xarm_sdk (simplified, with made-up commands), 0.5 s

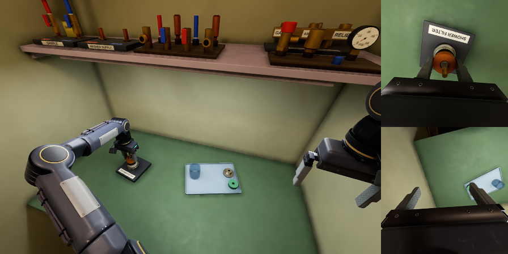R 356 -163 416, 0 0 -100, 0 100 0, 110. L 444 568 92, 0 0 -100, -9 100 0, 49. Base. Camera 51 37 741, 73 33 -60, 41 -91 0
right.set_servo_cartesian([355.9, -163.5, 415.9, -179.9, -0.1, 179.9])
right.set_gripper_position(850)
left.set_servo_cartesian([444.0, 568.3, 91.8, 179.8, 0.2, -175.0])
left.set_gripper_position(376)
base.move(0.0, 0.0, 0.0)

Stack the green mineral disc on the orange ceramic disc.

right.set_servo_cartesian([355.9, -163.4, 415.9, -179.9, 0.0, 179.9])
left.set_servo_cartesian([443.8, 567.1, 99.9, 179.9, 0.0, -175.0])
left.set_gripper_position(484)
